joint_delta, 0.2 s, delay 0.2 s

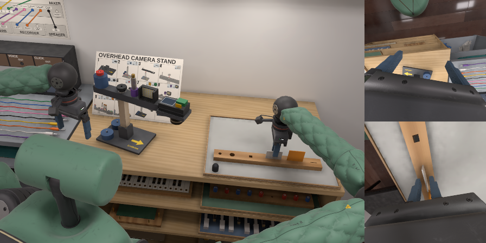R joints 114 50 -113 96 -76 84 -67, 817 -322 69, 0 0 -100, 94 34 0, 21. L joints 139 73 -100 141 128 -102 71, 393 300 237, 0 0 -100, 0 100 0, 110. Torso joints 472. Base. Camera -276 -446 966, 72 36 -59, 45 -89 2

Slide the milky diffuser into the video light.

R499500500500500499500479 B500500500
